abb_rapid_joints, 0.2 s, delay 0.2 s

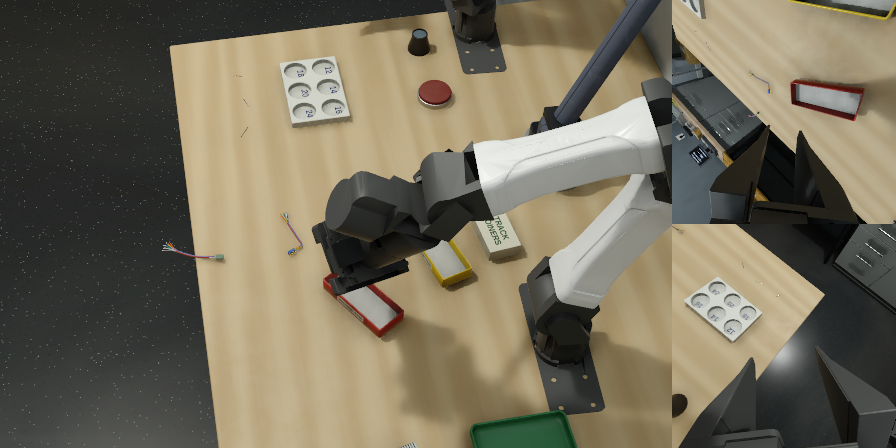R joints -44 -20 138 48 50 84, 312 -345 119, 58 33 -74, 74 -60 31, 75. L joints 2 -24 133 39 69 31, 308 207 112, 48 -38 -79, -24 81 -53, 35. Camera 420 1035 1223, -6 -62 -78, -99 11 -1
T_ROB_R: MoveAbsJ [-44.2,-20.3,138.2,47.9,49.8,83.6], vmax, fine, tool0;
T_ROB_R: g_MoveTo 75.0;
T_ROB_L: MoveAbsJ [2.4,-23.7,132.9,38.9,68.9,31.0], vmax, fine, tool0;
T_ROB_L: g_MoveTo 34.9;

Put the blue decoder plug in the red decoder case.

T_ROB_L: MoveAbsJ [21.8,-5.3,120.6,34.4,79.8,11.5], vmax, fine, tool0;
T_ROB_L: g_MoveTo 22.9;
